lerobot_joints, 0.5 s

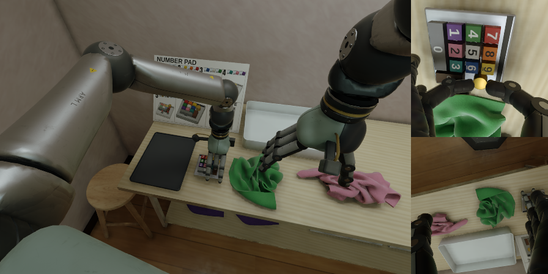R joints 135 26 -102 122 -74 38 97, 396 -76 1129, 0 0 -100, 0 100 0, 126, tips 0 -75 145, 23 74 147, 0 74 147, -23 74 147. L joints 95 23 -117 85 -66 10 -19, 556 141 833, -6 -1 -100, 99 15 -6, 13, tips 0 17 128, 23 -82 143, 0 -14 130, -23 -82 143. Torso joints 726. Base. Camera 130 28 1452, 63 24 -74, 35 -93 0
{"right_j1.pos": 134.7, "right_j2.pos": 25.7, "right_j3.pos": -102.5, "right_j4.pos": 121.9, "right_j5.pos": -74.4, "right_j6.pos": 37.8, "right_j7.pos": 97.1, "right_grip.pos": 100, "right_thumb_x.pos": 0.0, "right_thumb_y.pos": -75.3, "right_thumb_z.pos": 145.1, "right_index_x.pos": 23.0, "right_index_y.pos": 73.6, "right_index_z.pos": 146.7, "right_middle_x.pos": 0.0, "right_middle_y.pos": 73.6, "right_middle_z.pos": 146.7, "right_ring_x.pos": -23.0, "right_ring_y.pos": 73.6, "right_ring_z.pos": 146.7, "left_j1.pos": 95.2, "left_j2.pos": 22.6, "left_j3.pos": -117.0, "left_j4.pos": 85.0, "left_j5.pos": -66.5, "left_j6.pos": 9.9, "left_j7.pos": -18.5, "left_grip.pos": 10, "left_thumb_x.pos": 0.0, "left_thumb_y.pos": 16.8, "left_thumb_z.pos": 128.4, "left_index_x.pos": 23.0, "left_index_y.pos": -82.3, "left_index_z.pos": 143.1, "left_middle_x.pos": 0.0, "left_middle_y.pos": -13.8, "left_middle_z.pos": 130.4, "left_ring_x.pos": -23.0, "left_ring_y.pos": -82.2, "left_ring_z.pos": 142.8, "t1.pos": 726.4, "forward.pos": 0.0, "left.pos": 0.0, "turn_left.pos": 0.0}

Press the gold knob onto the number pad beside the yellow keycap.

{"right_j1.pos": 134.7, "right_j2.pos": 25.7, "right_j3.pos": -102.4, "right_j4.pos": 122.0, "right_j5.pos": -74.4, "right_j6.pos": 37.8, "right_j7.pos": 97.1, "right_grip.pos": 100, "right_thumb_x.pos": 0.0, "right_thumb_y.pos": -75.3, "right_thumb_z.pos": 145.1, "right_index_x.pos": 23.0, "right_index_y.pos": 73.6, "right_index_z.pos": 146.8, "right_middle_x.pos": 0.0, "right_middle_y.pos": 73.6, "right_middle_z.pos": 146.8, "right_ring_x.pos": -23.0, "right_ring_y.pos": 73.6, "right_ring_z.pos": 146.8, "left_j1.pos": 95.2, "left_j2.pos": 22.7, "left_j3.pos": -117.0, "left_j4.pos": 85.2, "left_j5.pos": -66.4, "left_j6.pos": 9.7, "left_j7.pos": -18.4, "left_grip.pos": 19, "left_thumb_x.pos": 0.0, "left_thumb_y.pos": 22.6, "left_thumb_z.pos": 128.5, "left_index_x.pos": 23.0, "left_index_y.pos": -82.1, "left_index_z.pos": 142.6, "left_middle_x.pos": 0.0, "left_middle_y.pos": -18.8, "left_middle_z.pos": 130.5, "left_ring_x.pos": -23.0, "left_ring_y.pos": -82.3, "left_ring_z.pos": 142.7, "t1.pos": 726.4, "forward.pos": 0.1, "left.pos": 0.0, "turn_left.pos": 0.0}
